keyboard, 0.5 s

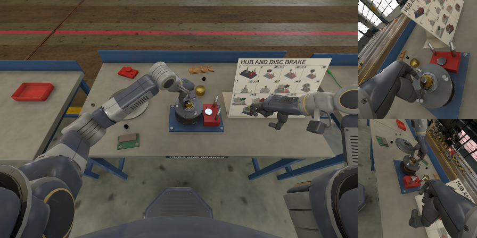R 308 446 277, 0 100 0, -71 -1 71, 28, tips 17 17 107, 16 77 107, 6 43 74, -10 41 66, -21 40 59. L 33 513 435, 0 100 0, -65 0 -76, 18, tips 15 -24 124, 15 -70 125, 7 -43 74, -10 -40 65, -21 -39 60. Base. Head 0 57. Camera 654, 0 84 54, 100 0 0

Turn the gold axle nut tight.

L> d8 s19 x1
